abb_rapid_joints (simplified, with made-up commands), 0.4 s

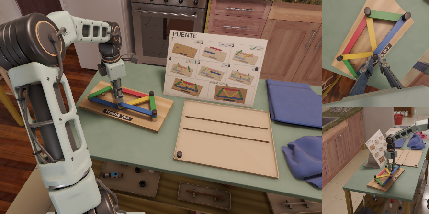R joints -27 34 -35 93 22 61 47, 551 25 105, 0 1 -100, -87 -50 0, 18. Torso joints 269. Base. Camera -128 -148 748, 69 0 -72, 0 -100 0
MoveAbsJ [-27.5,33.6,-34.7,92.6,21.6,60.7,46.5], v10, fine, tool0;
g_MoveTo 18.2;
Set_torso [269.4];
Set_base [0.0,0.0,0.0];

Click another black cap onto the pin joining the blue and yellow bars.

MoveAbsJ [-27.6,34.7,-34.6,93.6,22.6,58.9,45.9], v40, fine, tool0;
g_MoveTo 0.0;
Set_base [-0.1,0.0,0.0];
